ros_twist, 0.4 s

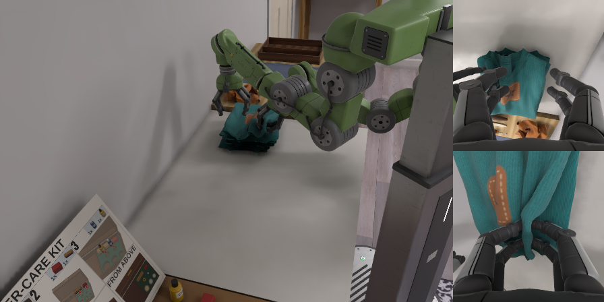R 490 143 80, 36 36 -86, -60 -61 -51, 1, tips 18 -10 144, 18 7 143, -18 8 143, -18 -9 143. L 541 247 166, -6 -4 -100, 69 72 -7, 70, tips 18 43 147, 18 -43 147, -18 -42 147, -18 43 146. Base. Camera -579 984 916, 70 -43 -57, -56 -83 -5

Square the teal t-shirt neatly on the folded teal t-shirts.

right_twist: {linear: {x: -0.007, y: -0.008, z: 0.004}, angular: {x: 0.00, y: 0.00, z: 0.00}}
right_gripper: {position: 0.000}
right_thumb: {thumb_x: 0.000, thumb_y: 0.000, thumb_z: 0.000}
right_index: {index_x: 0.000, index_y: 0.000, index_z: 0.000}
right_middle: {middle_x: 0.000, middle_y: 0.000, middle_z: 0.000}
right_ring: {ring_x: 0.000, ring_y: 0.000, ring_z: 0.000}
left_twist: {linear: {x: 0.000, y: 0.000, z: 0.000}, angular: {x: 0.00, y: 0.00, z: 0.00}}
left_gripper: {position: 0.070}
left_thumb: {thumb_x: 0.000, thumb_y: 0.000, thumb_z: 0.000}
left_index: {index_x: 0.000, index_y: 0.000, index_z: 0.000}
left_middle: {middle_x: 0.000, middle_y: 0.000, middle_z: 0.000}
left_ring: {ring_x: 0.000, ring_y: 0.000, ring_z: 0.000}
cmd_vel: {linear: {x: 0.000, y: 0.000}, angular: {z: 0.000}}
